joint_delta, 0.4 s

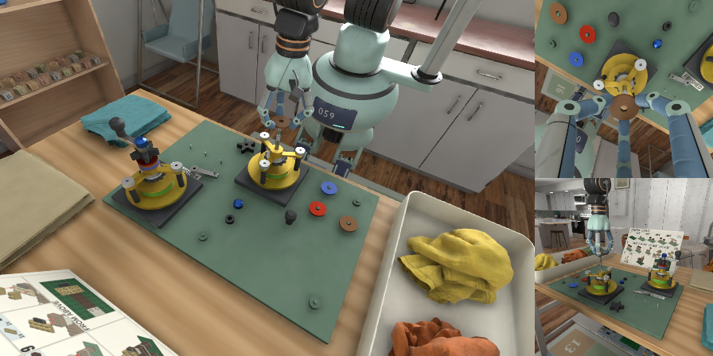R joints 8 11 124 2 37 77, 372 -50 207, 1 0 -100, 7 -100 0, 38, tips 0 -27 146, 23 13 146, -24 14 146. Torso joints 281. Base. Camera 821 136 553, -60 -27 -75, -49 87 8

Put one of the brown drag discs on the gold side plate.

R504540507509457488485t500510496i488492495m511493495 B500500500
